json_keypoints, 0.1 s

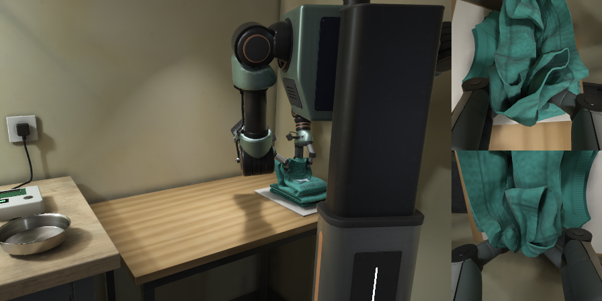R 536 -61 113, -40 2 -92, 84 41 -36, 1, tips 0 -16 144, 12 3 144, -12 2 144. L 490 34 113, 5 -72 -70, -84 -40 36, 1, tips 0 15 144, 12 -3 144, -12 -3 144. Base. Camera -812 380 520, 97 -9 -24, -9 -100 1
{"right": {"points": [583.8, -62.4, 223.0, 527.2, -64.9, 116.7, 545.1, -56.1, 109.1], "thumb": [0.0, -15.5, 143.8], "index": [11.5, 3.2, 143.8], "middle": [-11.5, 2.5, 143.9]}, "left": {"points": [484.5, 119.6, 196.3, 481.2, 29.3, 116.6, 499.1, 37.9, 109.0], "thumb": [0.0, 15.1, 143.7], "index": [11.5, -3.2, 144.2], "middle": [-11.5, -3.2, 144.3]}, "base": [0.0, 0.0, 0.000]}

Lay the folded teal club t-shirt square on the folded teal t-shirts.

{"right": {"points": [585.4, -62.4, 221.6, 529.1, -64.8, 115.2, 545.8, -56.5, 108.0], "thumb": [0.0, 8.5, 131.2], "index": [11.5, -13.0, 135.1], "middle": [-11.5, -12.9, 135.7]}, "left": {"points": [487.1, 120.0, 195.0, 484.1, 29.9, 115.2, 500.9, 38.0, 107.9], "thumb": [0.0, -8.8, 131.3], "index": [11.5, 13.5, 135.4], "middle": [-11.5, 14.0, 134.7]}, "base": [-0.5, -0.2, 0.000]}
